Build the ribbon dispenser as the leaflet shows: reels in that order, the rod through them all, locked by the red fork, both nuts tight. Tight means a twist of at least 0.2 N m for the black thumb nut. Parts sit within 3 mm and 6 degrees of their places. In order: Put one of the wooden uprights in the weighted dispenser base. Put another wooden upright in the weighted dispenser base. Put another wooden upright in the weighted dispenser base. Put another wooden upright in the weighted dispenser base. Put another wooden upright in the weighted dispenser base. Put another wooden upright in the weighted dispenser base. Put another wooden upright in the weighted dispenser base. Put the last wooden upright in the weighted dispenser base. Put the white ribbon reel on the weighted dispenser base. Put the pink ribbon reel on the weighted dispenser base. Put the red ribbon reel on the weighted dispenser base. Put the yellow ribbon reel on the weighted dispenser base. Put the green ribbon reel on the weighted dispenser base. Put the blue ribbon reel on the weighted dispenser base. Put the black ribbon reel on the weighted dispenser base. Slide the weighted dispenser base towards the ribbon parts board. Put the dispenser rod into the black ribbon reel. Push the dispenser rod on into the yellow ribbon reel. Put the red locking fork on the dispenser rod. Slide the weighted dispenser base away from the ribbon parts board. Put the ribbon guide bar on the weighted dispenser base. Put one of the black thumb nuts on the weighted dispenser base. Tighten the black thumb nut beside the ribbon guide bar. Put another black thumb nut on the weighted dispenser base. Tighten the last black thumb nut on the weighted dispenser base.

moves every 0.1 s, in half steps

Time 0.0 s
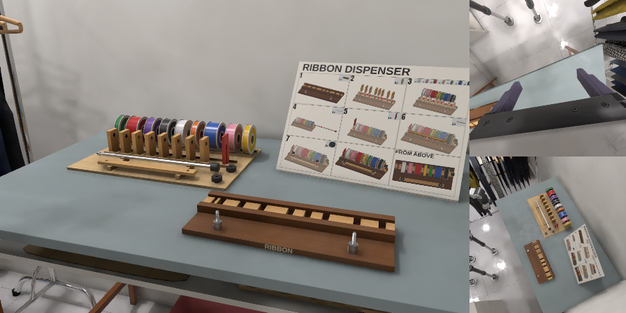C519 R381538408500600501412500547110e317508353

hold
B504500500
B515500500
B530500500
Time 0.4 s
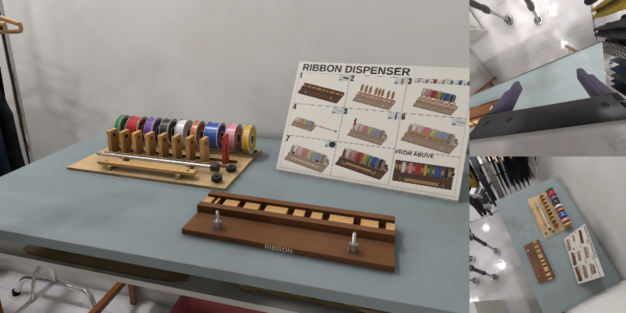C519 R383538411500600501412500547110e318508355

B544499500
B554499500
B559499500
B559499500
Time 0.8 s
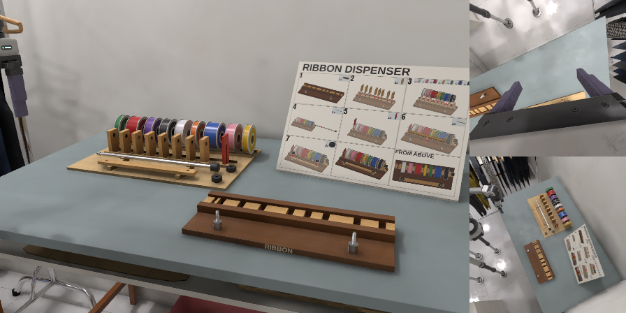C519 R394538432500600501412500547110e328508374

B555499499
B546499499
B534500500
B519500500
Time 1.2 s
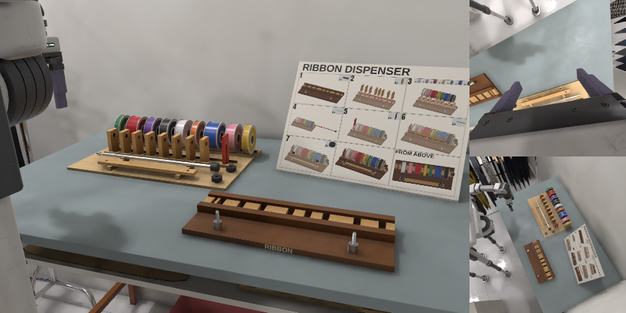C519 R403539448500600500412500547110e338508392

hold
hold
hold
hold
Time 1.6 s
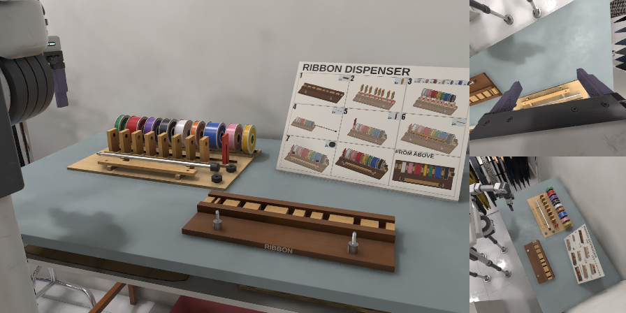C519 R403538448500600501412500547110e339508393

hold
hold
hold
R515504510500490500460e504474507
R532510523500480500460e514442520
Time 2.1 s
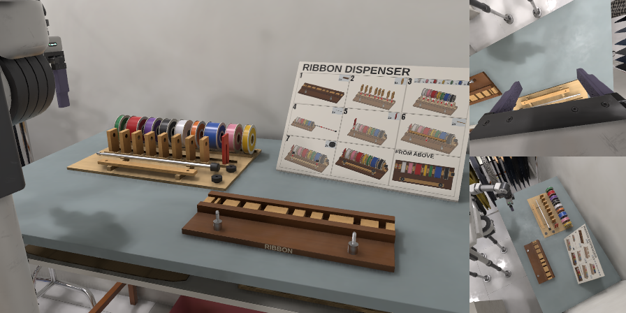C519 R405539449500600501410500544110e339506393

R554518540500466500460e522440550
R571524554500454500460e533450580
R582526561500446500466
R586528563500444500500
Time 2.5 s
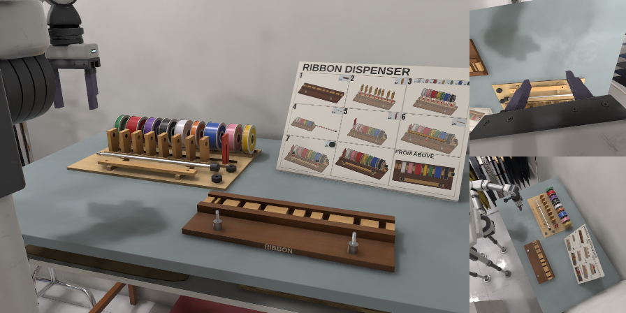C519 R416543458500600500402500520070e346495409

R587528565503444501500e558490607
R588528567503444501500
R590528566502442499500
R590528566502442499500
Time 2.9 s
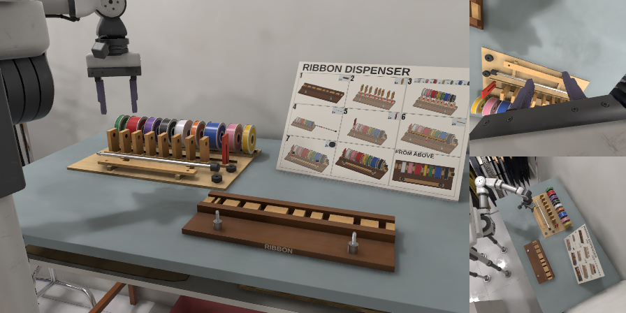C519 R437549474500600500404500473056e359492430

R587528565502444499500
R587530565502444499500
R588530567502442499500
R588528567501442502500
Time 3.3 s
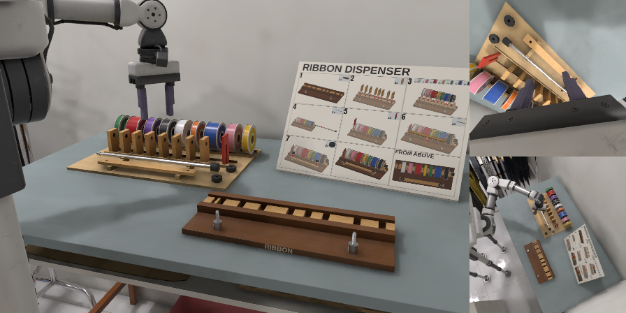C519 R456555488500600500423500436056e377491446

R589528564501444502500
R586530563502444499500
R579530560502448499500
R567530551502456499500
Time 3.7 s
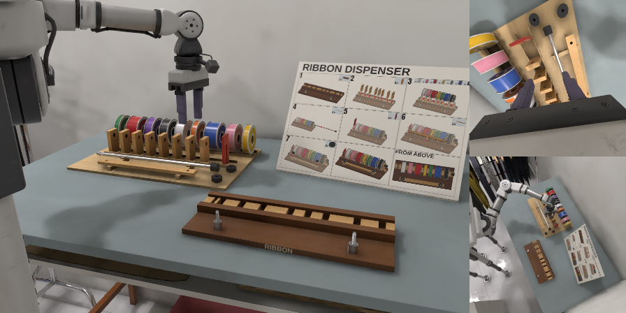C519 R474561501500600499455499411056e396494458

R541532530502474499500
R515532510502490499500
R501524502
R500514500
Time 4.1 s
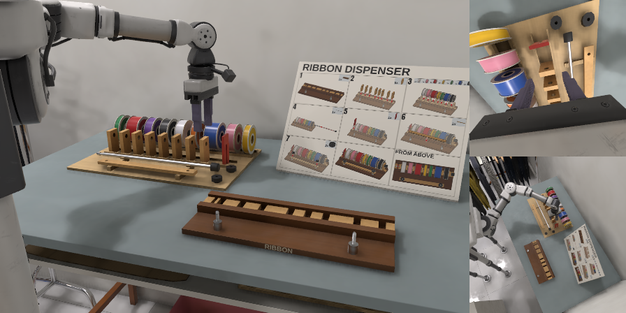C519 R479567505500600500466500406056e402498461

hold
R500502500
hold
hold
R500518500
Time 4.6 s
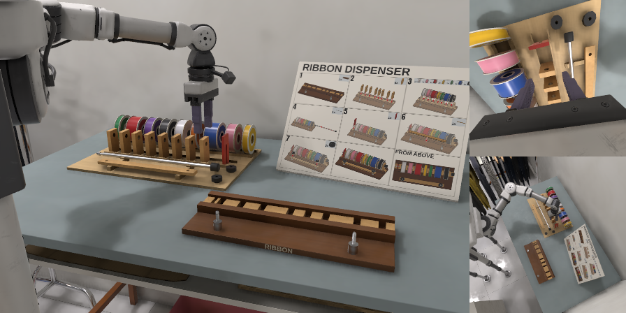C519 R479568505500600500466500406056e402498461

R502534499501502497500
R502546499
R500550500
R500546500
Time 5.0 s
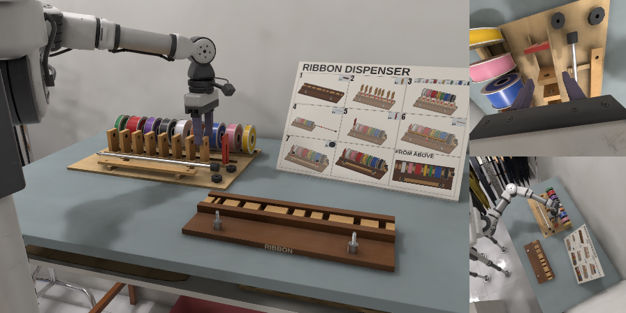C519 R479577505501600500465501406056e402503462

R500538500
R500520500
R500508500
hold
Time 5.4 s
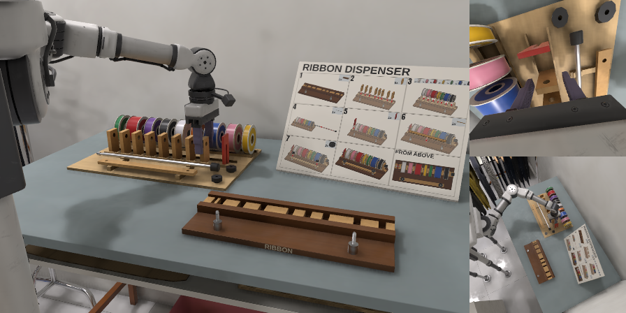C519 R479582505502600500465501406056e402506462

R500500500500500500473
hold
hold
hold
hold
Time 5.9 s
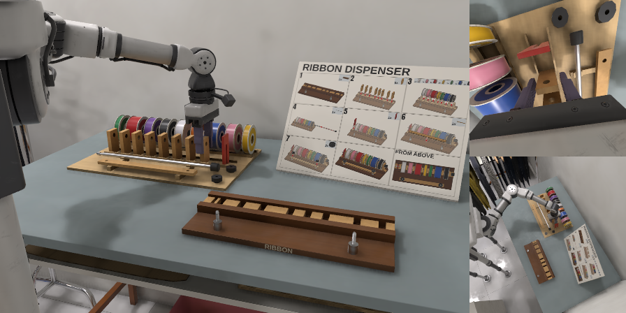C519 R479582505502600500465501406039e402506462

hold
hold
hold
R500496500500500500493
R500480500500500500504
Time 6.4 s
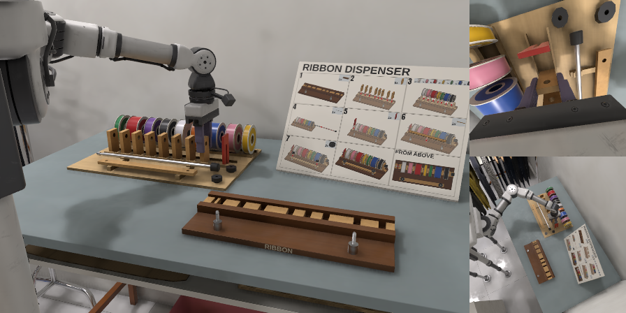C519 R479581505502600500465501406035e402505462

R500460500
R501432497
R502410492
R506408466
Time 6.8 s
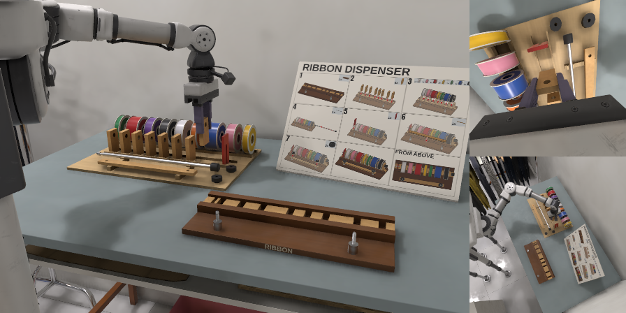C519 R480566504502600501465501406035e401499461

R511424440
R517454414500500500500
R518480397
R520496391
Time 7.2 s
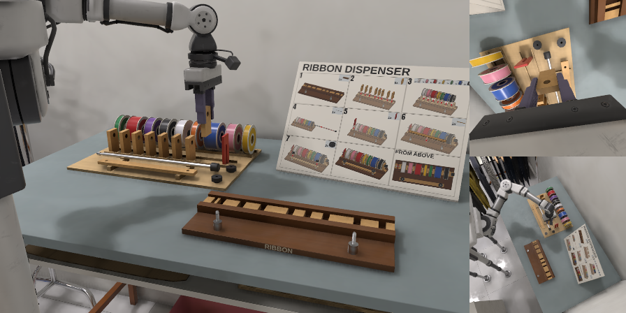C519 R483558484501600501465501406035e398490457

R520500388e492504498
R520500388e497510502
R521500390e505498501
R523500389
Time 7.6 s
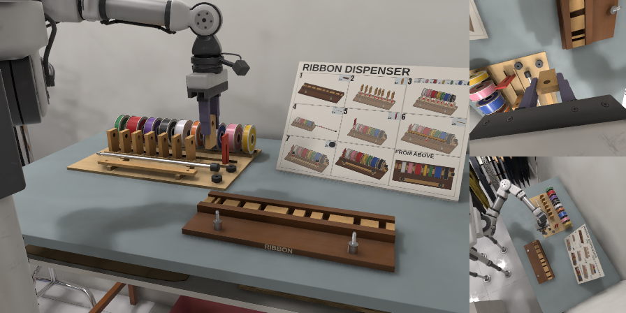C519 R488558460501600501465501406035e398489457

R521500390e519504509
R521508393e525522518
R518524401e534522519
R513548427e535520516
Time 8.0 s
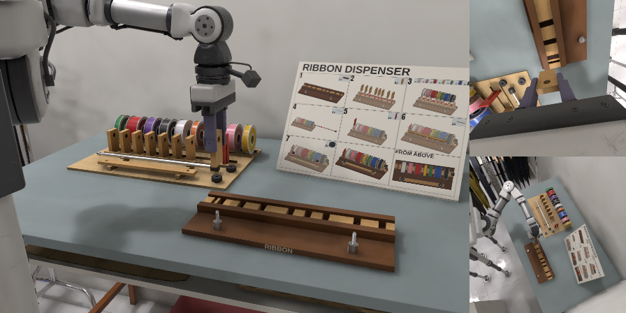C519 R492561438501600501465501406035e404491459

R509566455e530526515
R504562479
R501544495
R500524500
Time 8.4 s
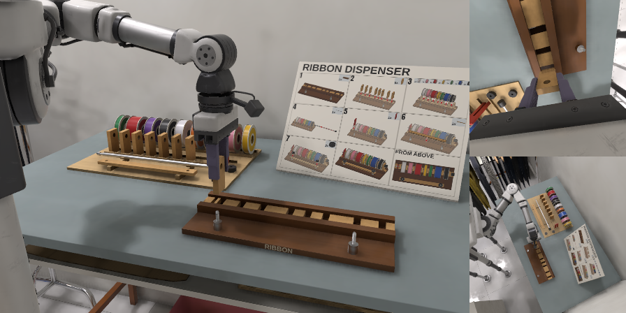C519 R492573435501600500465500406035e408496462

R500514500
R500506500502500499500
R500502500
hold
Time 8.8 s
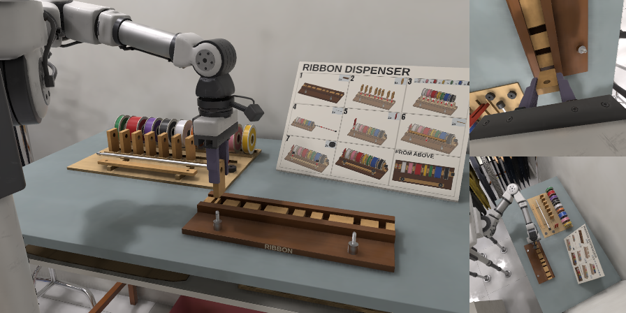C519 R492574435501600501466501406035e409497462

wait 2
R500504500
R503508501
R503510501501500502500
R503510501
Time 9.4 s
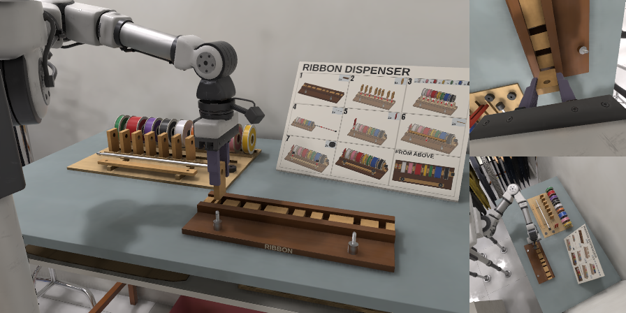C519 R493575435501600501465501406035e410498462

R500510500
R500512500
R500512500
R500512500
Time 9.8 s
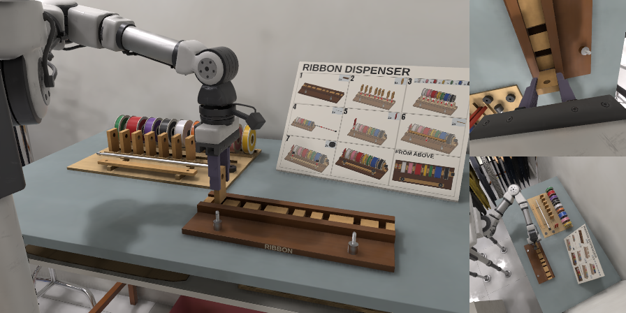C519 R493578435501600501465501406035e410499463

R500510500
R500510500
R500512500
R500512500
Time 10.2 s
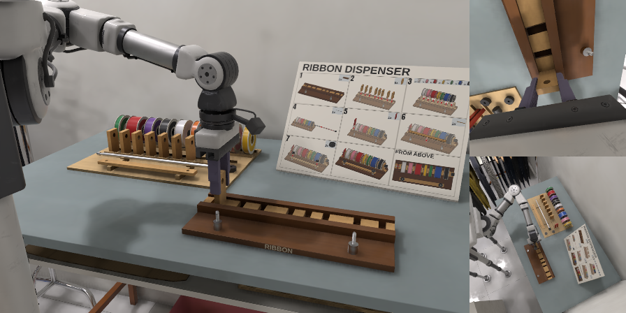C519 R493580435501600501466501406035e411500463

R500508500
R500504500
hold
hold
R500500500
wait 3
R500500500500500500520
hold
hold
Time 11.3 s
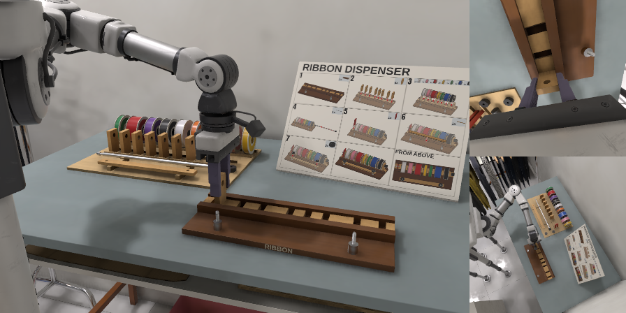C519 R493581435501600501466501406035e411500463

hold
hold
hold
R500494500
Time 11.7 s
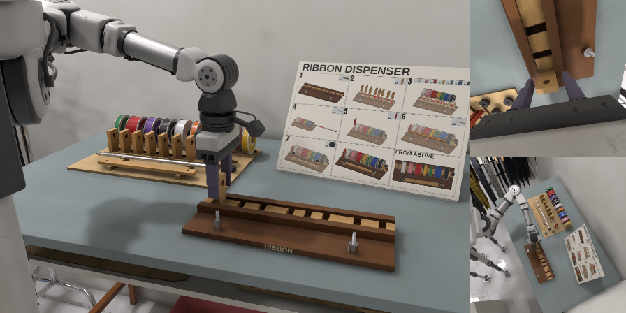C519 R493581435501600501466501406055e411500463

R500480500
R498460504
R495436512
R489430532
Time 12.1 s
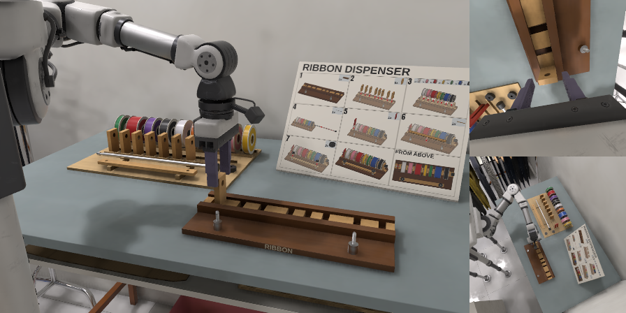C519 R493573436501600501465501406055e409496462

R480452565
R472478591
R468494600
R469498602
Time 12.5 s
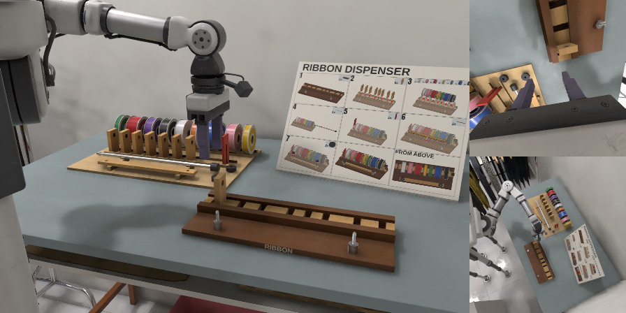C519 R487566453501600501465501406055e398494459

R469500602500498500500
R468500600
R468500600500500500500
R467500603
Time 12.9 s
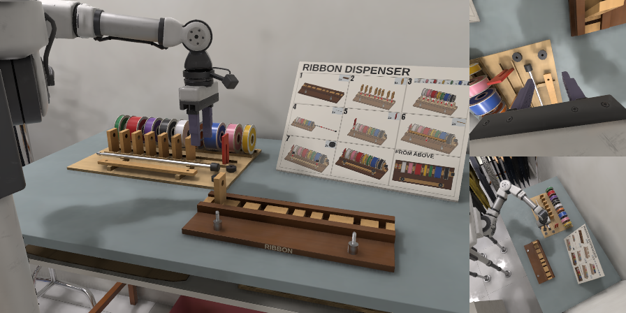C519 R480566474501600500466501406055e392497457

R469500602
R468500600
R468500600
R470502594500500500500
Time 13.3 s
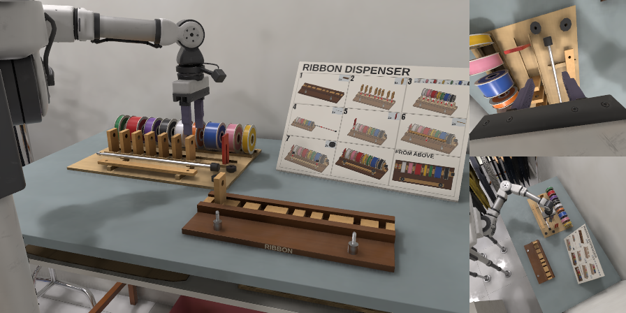C519 R474565493501600500466501406055e392500458

R477508579
R484516556
R491522528
R498522508
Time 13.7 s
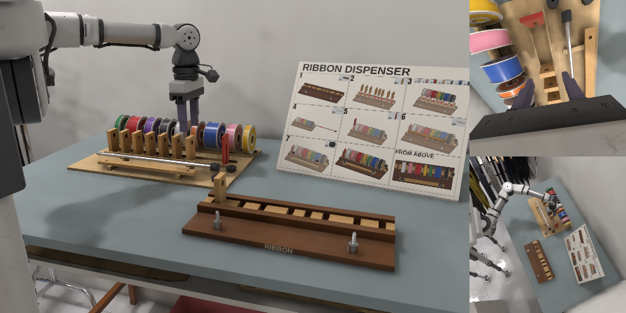C519 R469568509502600500466501406055e394503459

R502516499
R502508499
hold
R500502500
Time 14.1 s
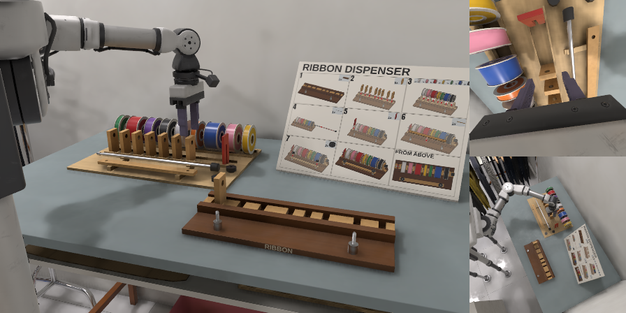C519 R470571509502600500466501406055e394504459

hold
hold
hold
R500512500
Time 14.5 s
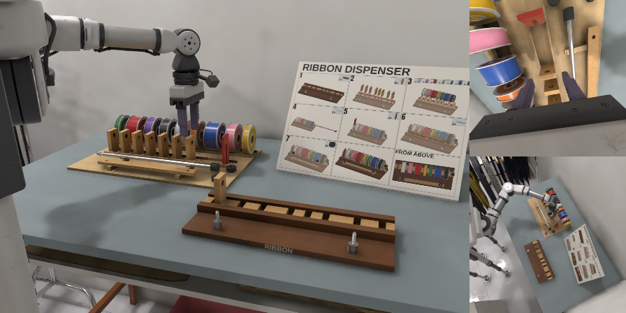C519 R470571509502600501466501406055e394504459

R500528500
R501540497
R501542497
R500538500
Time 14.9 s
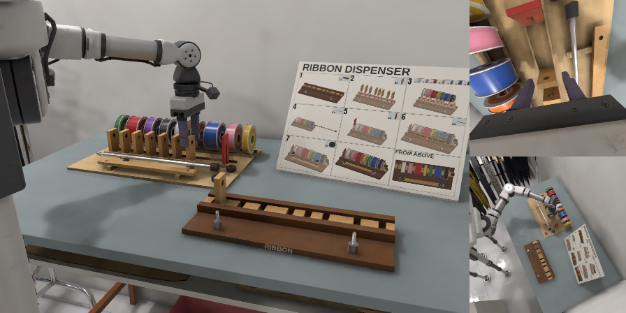C519 R470578508502600500466501406055e395508460

R500530500
R500518500
R500506500
hold
R500500500500500500473
hold
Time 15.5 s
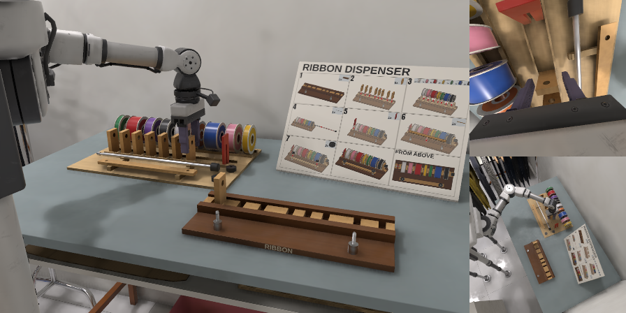C519 R470582509502600500466501406055e395510460

hold
hold
hold
hold
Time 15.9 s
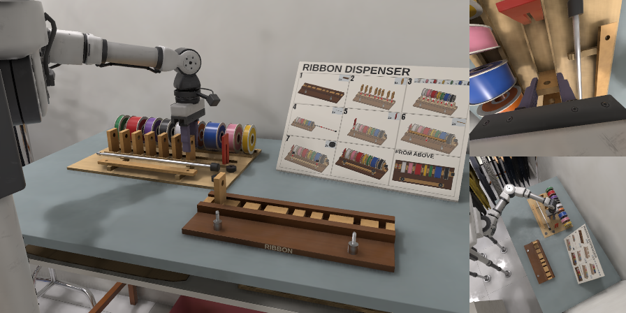C519 R470582509502600500466501406035e395510460

R500496500
R500480500
R500458500
R499430498500500500504
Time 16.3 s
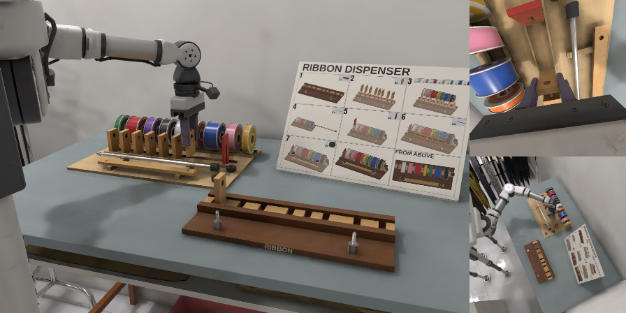C519 R470576508502600500466501406035e395508460

R504412491
R515414466
R528430437
R537460413
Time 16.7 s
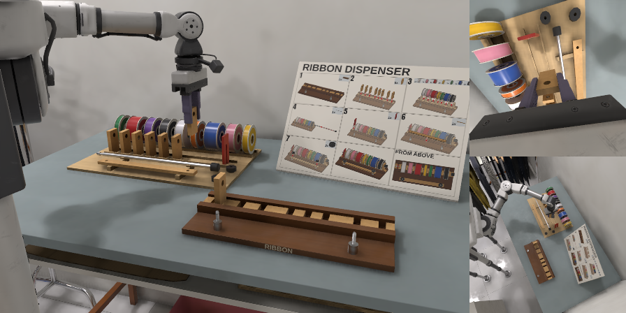C519 R474560499501600501466501406035e394498458

R542486401
R544498398e504492500
R544500398
R544500398
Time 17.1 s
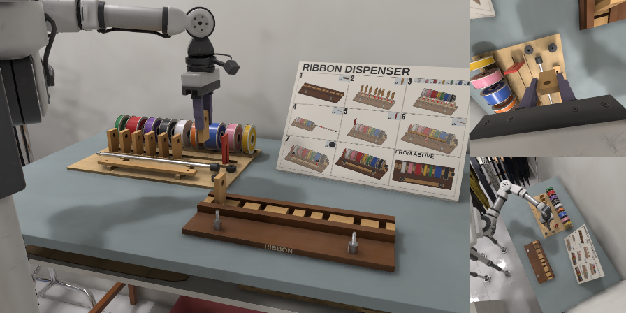C519 R483559477501600501466501406035e395495457

R544500398
R546500397500500500500
R546498397
R546498397
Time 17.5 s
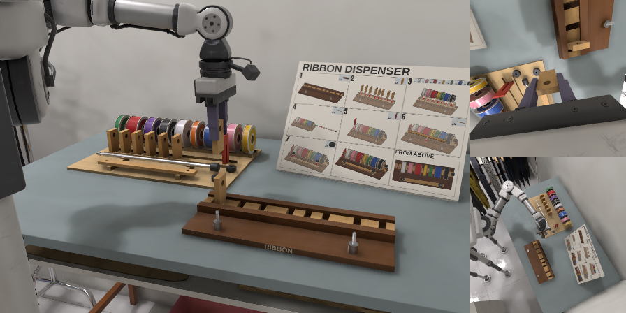C519 R493559455501600501466501406035e402492459

R544500398
R542510401
R540524409
R529548434
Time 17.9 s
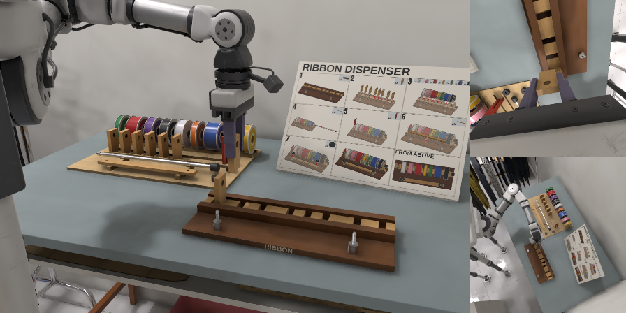C519 R502563434501600501466501406035e415490461

R518566459
R507562480
R503544494
R500524500
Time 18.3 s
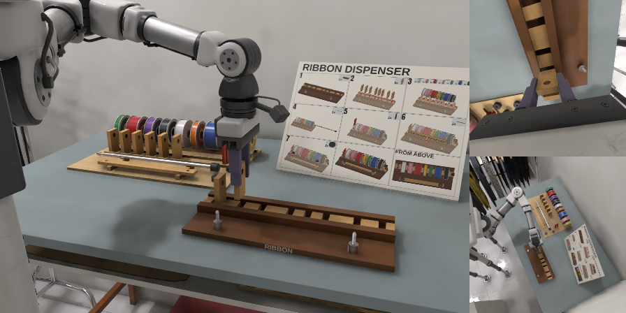C519 R503574431501600500466500406035e422495463

R498512501
R498506501
hold
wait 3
R503502501
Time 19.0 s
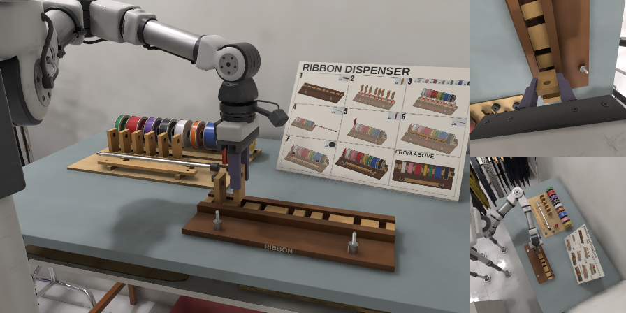C519 R503576431501600500466501406035e422496464

R504506500
R504508500
R502508499
R500510500
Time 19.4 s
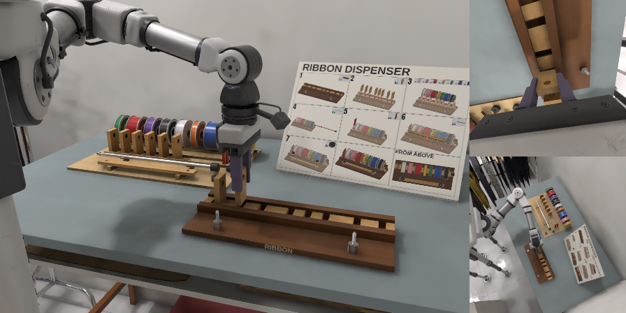C519 R504577431501600500466501406035e423496464

R500510500
R502510499
R500510500
R500510500
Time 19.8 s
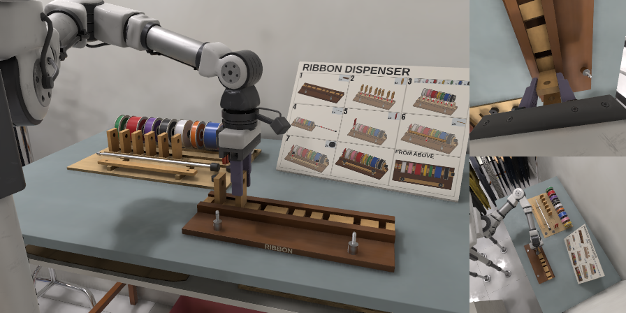C519 R504579431501600500466501406035e423497464

R500510500
R500510500
R500510500
hold
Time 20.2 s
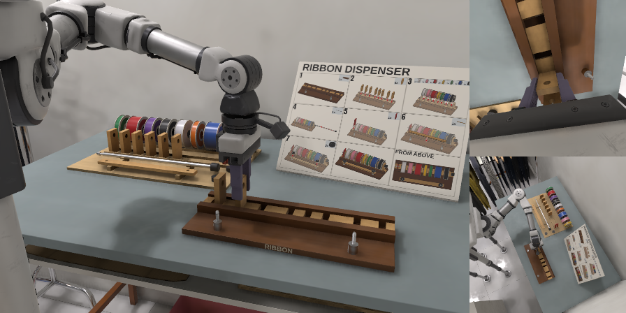C519 R504581431501600500466501406035e424499464

R500504500
hold
hold
R500500500
hold
hold
hold
R500500500500500500520
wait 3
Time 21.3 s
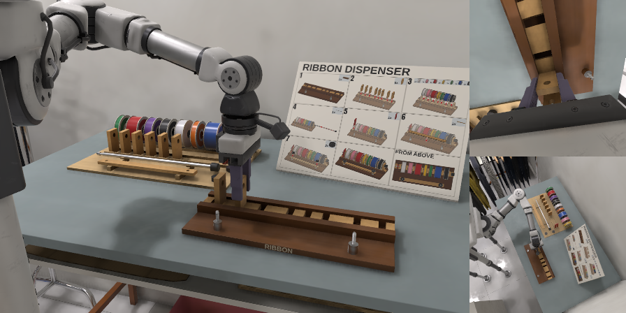C519 R504581431501600500466501406041e424499464

hold
hold
R500494500
R500480500
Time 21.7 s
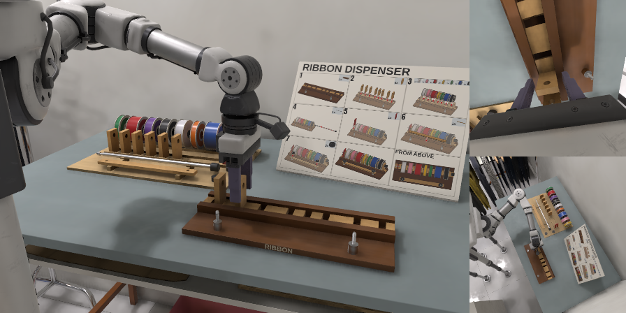C519 R504581431501600500466501406055e424498464

R499458505
R495434515
R484428532
R466452561
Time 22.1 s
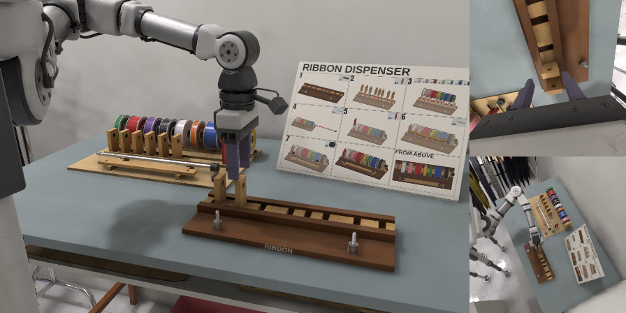C519 R502569434501600501466501406055e418492462

R455480585
R449494595
R447498596
R447500596
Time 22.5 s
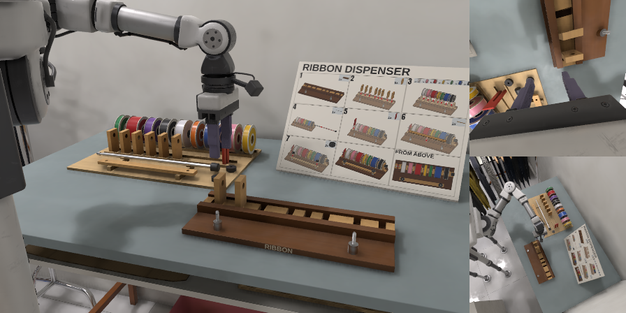C519 R492566453501600500466501406055e403493460

R447500596
R449500595
R449500595
R449500595
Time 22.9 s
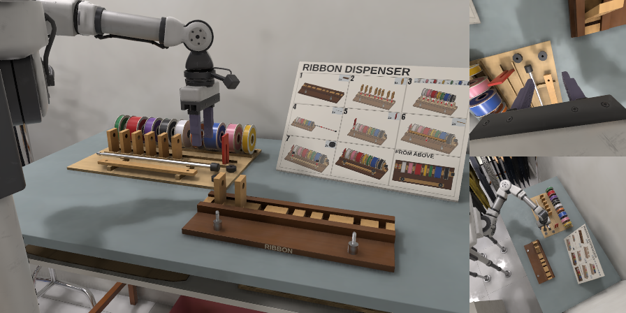C519 R481566474501600500466501406055e393495457

R449500595
R449500595
R449500595
R447500596
